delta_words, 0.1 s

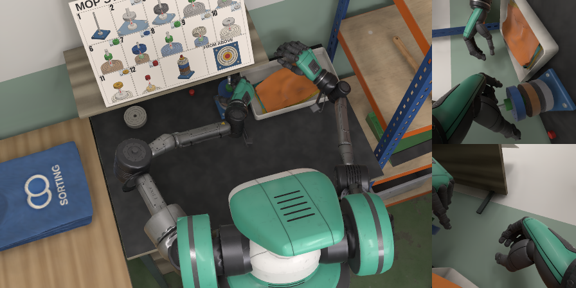R 146 1575 1012, -78 34 53, -24 -94 24, 20, tips 15 29 124, 21 64 125, 4 65 125, -12 64 122, -28 67 109. L -13 1585 903, -51 56 65, -78 1 -62, 67, tips 15 9 124, 15 -103 125, 7 -43 74, -10 -40 66, -21 -39 59. Base. Camera 1709, -4 91 41, 100 4 0

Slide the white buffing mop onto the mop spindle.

R right 0t500500500i500500500m500500500r500500500l500500500 L right 10 up 8 near 18 open 1t500500500i500500500m500500500r500500500l500500500 B500500500
